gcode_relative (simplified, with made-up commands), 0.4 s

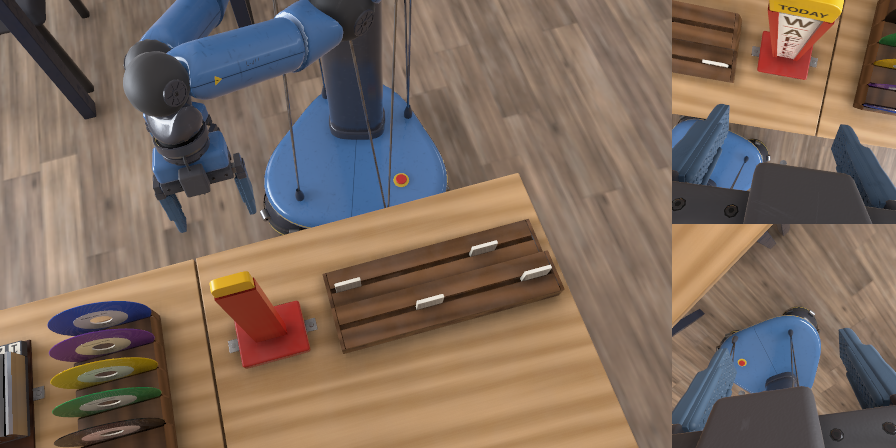R 395 -241 203, 8 -1 -100, -21 -98 -1, 94. L 575 -134 346, 31 10 -95, 31 -95 0, 94. Base. Camera 910 124 1107, -39 -10 -92, -7 99 -8

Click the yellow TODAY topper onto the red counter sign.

T2 G91 G1 X-13.2 Y-4.2 Z-2.0 A-0.1 B1.0 C0.0 S93.7
